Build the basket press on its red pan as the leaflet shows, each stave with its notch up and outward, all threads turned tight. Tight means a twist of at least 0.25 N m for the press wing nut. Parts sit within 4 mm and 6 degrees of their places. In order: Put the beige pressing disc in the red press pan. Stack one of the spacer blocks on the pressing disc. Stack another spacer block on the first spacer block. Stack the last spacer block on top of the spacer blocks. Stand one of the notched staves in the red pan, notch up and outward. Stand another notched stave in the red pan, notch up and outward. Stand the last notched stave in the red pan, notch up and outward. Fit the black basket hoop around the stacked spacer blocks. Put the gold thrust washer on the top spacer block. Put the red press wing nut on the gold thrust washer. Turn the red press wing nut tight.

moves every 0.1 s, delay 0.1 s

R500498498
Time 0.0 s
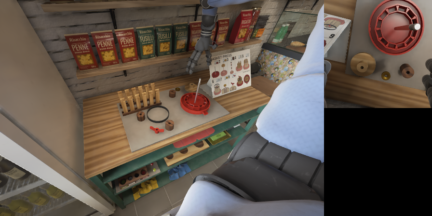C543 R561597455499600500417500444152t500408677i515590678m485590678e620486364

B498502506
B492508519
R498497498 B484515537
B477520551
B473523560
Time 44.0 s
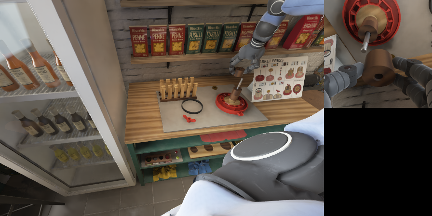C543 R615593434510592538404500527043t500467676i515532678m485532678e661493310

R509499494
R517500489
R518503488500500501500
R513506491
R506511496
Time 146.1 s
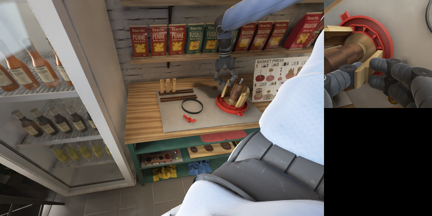C543 R602620438524597492410526535007t500466677i515496666m485495666e621480359

R501515498
R500516498
R500513499t500502499i500498499m500499499
R499507499t500504498i500497498m500498498
R499501498i500495498m500497498
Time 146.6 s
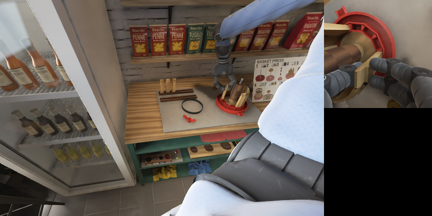C543 R602628438525596492410527534008t500466677i515496666m485495666e621484361

Rt500507498i500494497m500496497
Rt500509497
Rt500501498i500502502m500503503
Rt500497499i500505504m500506504
Rt500494499i500507505m500508505
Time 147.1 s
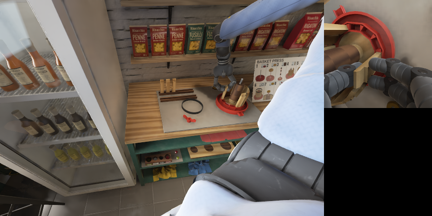C543 R602629438525596492410526534009t500465676i515496667m485496667e622485362

Rt500492500i500508504m500508504
Rt500492501i500505503m500503503
Rt500494502i500502502
Rt500499502m500499501
Rt500504502
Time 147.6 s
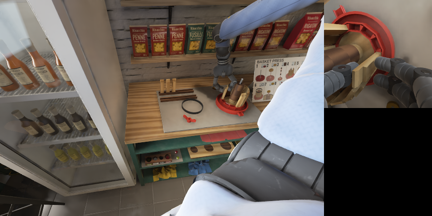C543 R602629438526596492410527534025t500456677i515504672m485503672e621484362

Rt500507501
Rt500508499
Rt500503499m500500501
Rt500500499i500500501m500501501
Rm500501501
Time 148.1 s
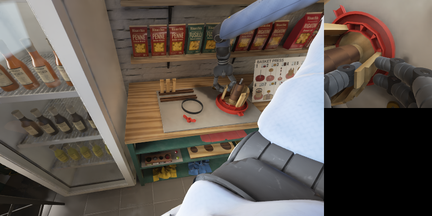C543 R602629438525596492410526534018t500463677i515503673m485503673e622485362

R500496498
R500486498
R500474499
R497466499500498500500
R492463500500494499500
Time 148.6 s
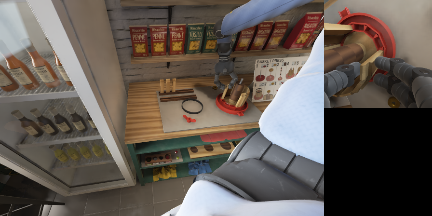C543 R602620438525596493409526533019t500462677i515504673m485503673e621480358

R478463504500484500500e481476495
R463465509500473500500
R453469512500465500500
R449474512499461500500
R448479512499461501500e484490502
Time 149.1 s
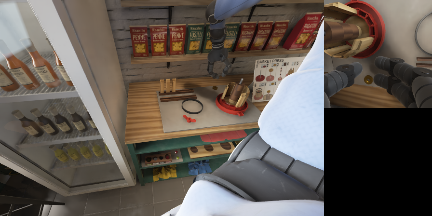C543 R583603443526596506405527484019t500462677i515503673m485503673e609465355

R447484513499461501500e496503506
R449491513500461501500
R449498513499461501500
R447505513499460501500e496513516
R447511513500460501500e501521520
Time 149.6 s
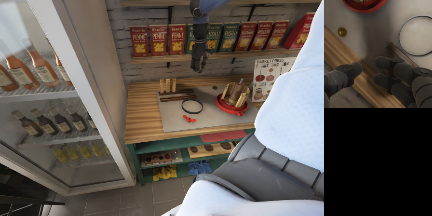C543 R554600452516597520441526423019t500462677i515503673m485503673e603466360

R450518514500461502500
R450523514499461502500
R451528513499463501500
R456531512500467501500
R471530507501478501500
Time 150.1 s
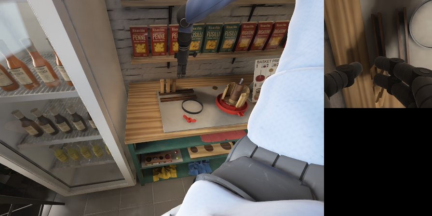C543 R527614460500597523504523403019t500462677i515503673m485503673e593472371

R486524502501489502500
R496513500501496502500
hold
hold
R500498498500500500500
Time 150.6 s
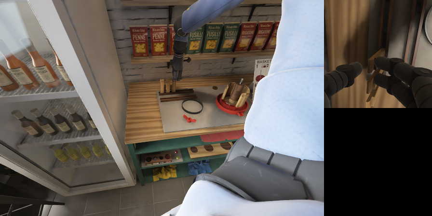C543 R523621461496597524514524404019t500462677i515503673m485503673e591476375

R500500499
R499510499501501500500
R499521498502502500500
R500526498
R500522498
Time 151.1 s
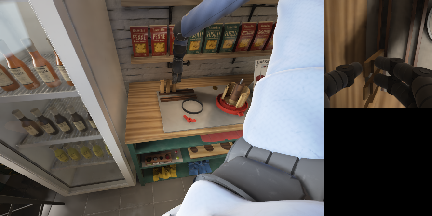C543 R523629461497597525512525404019t500462677i515503673m485503673e590479378

R500513498
hold
hold
hold
Rt500506500i500495497m500494497
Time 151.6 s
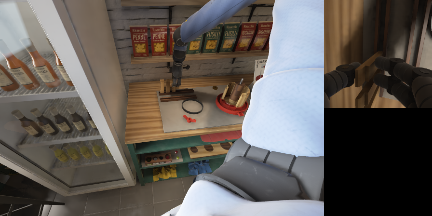C543 R523632461497597526512526404019t500462677i515503673m485503673e590481379

hold
Ri500495497m500495497
Rt500502499i500497497m500497497
Rt500503499i500496497m500497497
Rt500505498i500495497m500496497
Rt500506498i500494496m500496497
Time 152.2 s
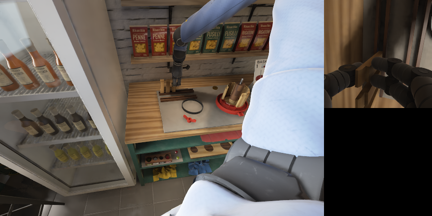C543 R523633461497597525512526404009t500467677i515498670m485498669e590481379

Rt500507498i500493496m500495497
Rt500508498i500493496m500494496
Rt500509498i500493496m500493496
hold
hold
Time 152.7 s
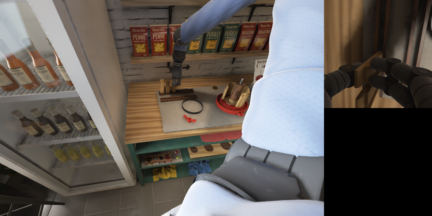C543 R523633461497597526512526404007t500467676i515497669m485497668e590481379

R499487498
R500475497500501500500
R507467494500505500500
R516464489500512500500
R528464482500521500500
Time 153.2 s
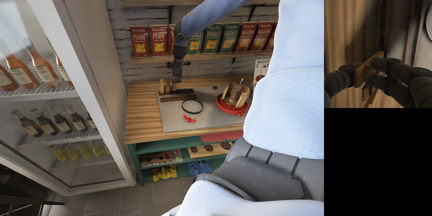C543 R526623459498597526507526404007t500467676i515497669m485497668e595476373

R538465476500529500500
R545470471500535500500
R549476470499537499500
R551484470499538499500e520496482
R552491470499538499500
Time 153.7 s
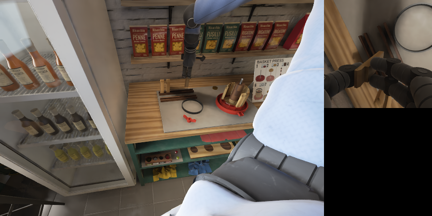C543 R548607446511597523453525416007t500467676i515497669m485496668e609471360

R554497471499537499500
R556503474499535499500
R557509476499532499500
R557513478499530499500
R556516481499527499500
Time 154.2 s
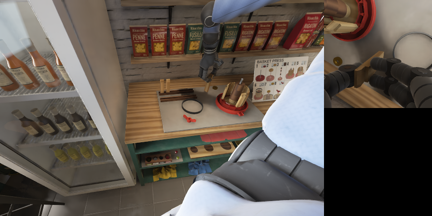C543 R577609432521597511411524460007t500467676i515497669m485496668e627476350

R553518485500523499500e524517491
R541516490500515499500
R528513495500507499500
R514507498500503498500
hold
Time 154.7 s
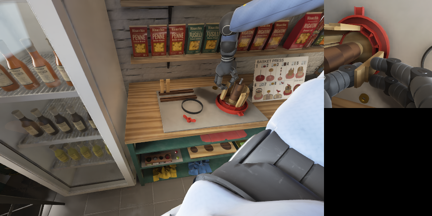C543 R599618427523597504404523487007t500467676i515497669m485496668e635482346

hold
hold
R503504500500498498500
R506510501499497496500
R504514500499498496500
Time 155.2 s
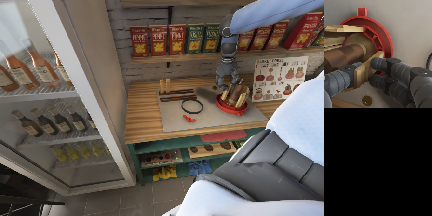C543 R600620427526596503405526486007t500467676i515497669m485496668e633483349

R501515499
R500516498
R500514498t500501500i500498497m500498497
R500508498t500503500
Rt500504500
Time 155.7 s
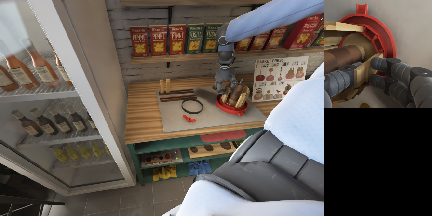C543 R601629427529596503405529485008t500466677i515497668m485496667e633487352

R499498499t500507499i500496496m500496496
Rt500509498i500494496m500494496
Rt500510497i500493495m500493495
hold
Rt500492500i500507504m500506504
Rt500491500i500508504m500508504
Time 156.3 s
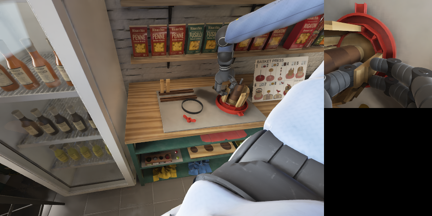C543 R601629427528596503405529485007t500467677i515496666m485496666e633487352

Rt500491500
Ri500504503m500505503
Ri500500502m500500502
Rt500501500
Rt500504500i500500501m500499501
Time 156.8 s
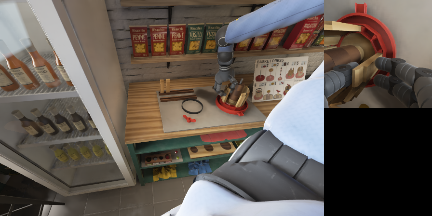C543 R601629427529596503405529485024t500458677i515504672m485504671e633487353

Rt500507501i500501502m500501502
Rt500504500
Rt500501500
hold
Ri500499500
Rm500500501
R500492499
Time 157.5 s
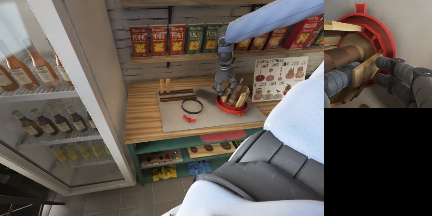C543 R601629427529596503405529485020t500462677i515504674m485504673e633487352

R500481499
R499471499
R498466499500499500500
R489465502500494500500
R474466508500487501500e486482498
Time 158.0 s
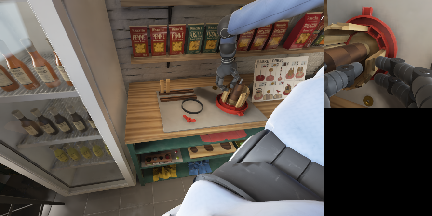C543 R599615428528596504406528481020t500462677i515504674m485504674e632480347

R460469512500481501500
R452473515500476500500
R449478516500474500500
R448481516500474501500
R447484516500473502500
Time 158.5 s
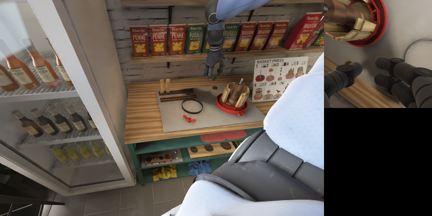C543 R574602437524596515422528444020t500462677i515504674m485504674e619470351

R446488517499473502500
R445494518499473502500e475495516
R445500518500472502500
R446506518500472502500
R448511518500473502500
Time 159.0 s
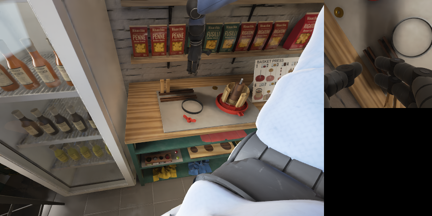C543 R545601447512597523460526412020t500462677i515504674m485504674e604466360

R448517518500474502500
R449520517500474502500e484524530
R451524516500475501500e486529532
R456528516500477501500
R465527512500482502500
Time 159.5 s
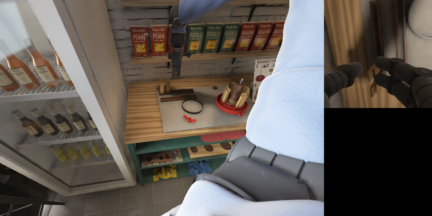C543 R518613457500597524504524403020t500462677i515504674m485504674e590474374

R479524506500489502500
R492516501501495502500
hold
R501500499
R500499499500500500500
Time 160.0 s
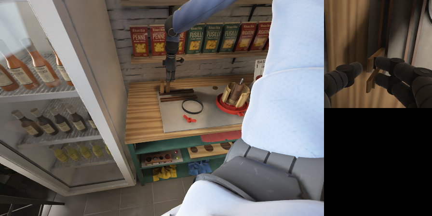C543 R512621459496597524514524404020t500462677i515504674m485504674e587478378

hold
hold
hold
R501498499
R501498499
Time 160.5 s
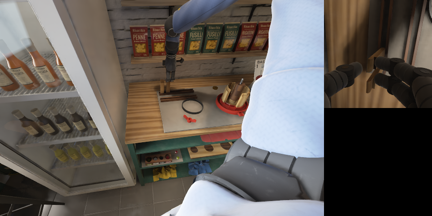C543 R512621459496597524514524404020t500462677i515504674m485504674e587478379

hold
hold
R499509498501501500500
R499521498502502500500
R500526498
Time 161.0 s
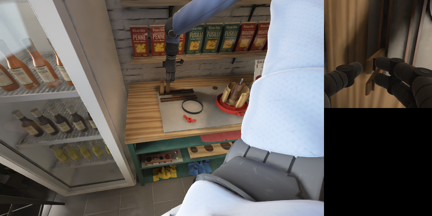C543 R512626459497597525513525404020t500462677i515504674m485504674e586481381

R500522499
R500513499
hold
hold
hold
